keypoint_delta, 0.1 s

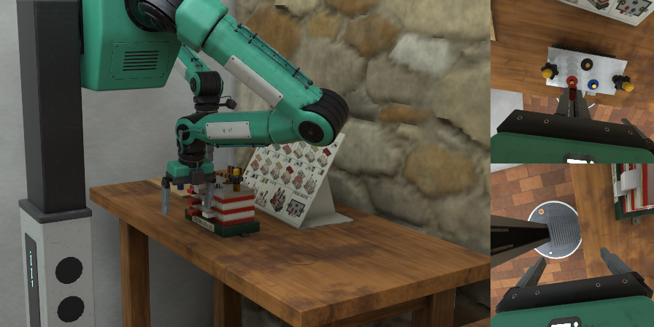R -147 511 1831, -11 98 15, 85 1 53, 110. L -107 436 2094, 1 100 1, 52 0 -85, 12. Base. Camera 1457, 0 21 98, 100 0 0

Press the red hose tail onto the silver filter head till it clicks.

R500500500496500498504500503 L500500500493500510506500490 B500500500
